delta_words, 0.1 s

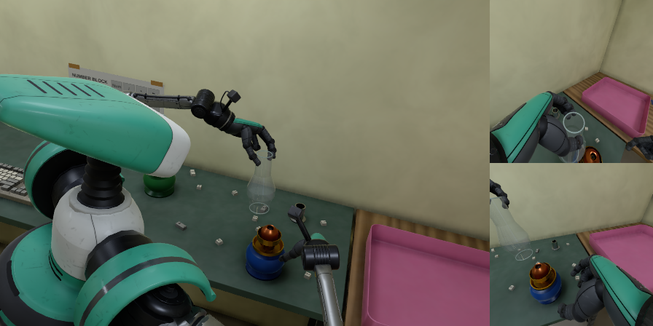R 196 690 791, -43 77 47, 74 0 67, 38, tips 15 10 124, 15 84 125, 6 43 74, -10 40 66, -21 39 60. L 111 542 997, 50 74 -46, -70 3 -71, 38, tips 15 -19 124, 24 -71 125, 6 -73 126, -10 -42 57, -22 -42 51. Base. Camera 868, 5 49 87, 99 -11 0

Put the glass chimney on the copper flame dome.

R right 0 open 1t500500500i500501500m500500500r500500500l500500499 L right 17 up 26 near 39 cw 2 close 15t501482497i499507499m500510498r500498499l500500500 B500500500
